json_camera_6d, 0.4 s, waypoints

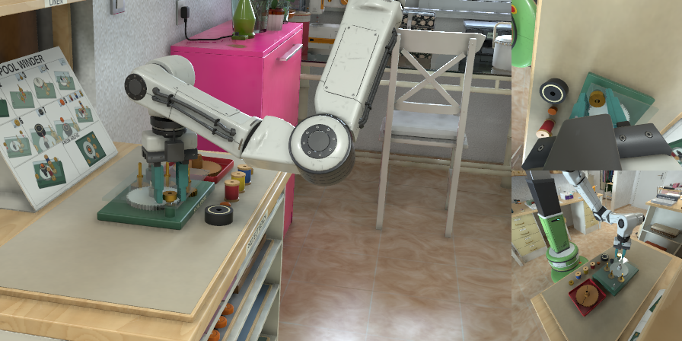R -163 45 1368, -3 95 31, -93 9 -35, 34. Base. Camera 554, 3 -95 -32
{"arm": {"position": [-0.163, 0.045, 1.368], "rotation": [0.356, 0.304, -0.884, -0.934, 0.086, -0.346], "gripper": 0.034}, "base": [0.000, 0.000, 0.000]}

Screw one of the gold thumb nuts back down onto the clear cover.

{"arm": {"position": [-0.163, 0.045, 1.368], "rotation": [0.353, 0.304, -0.885, -0.935, 0.085, -0.344], "gripper": 0.000}, "base": [0.000, 0.000, 0.000]}
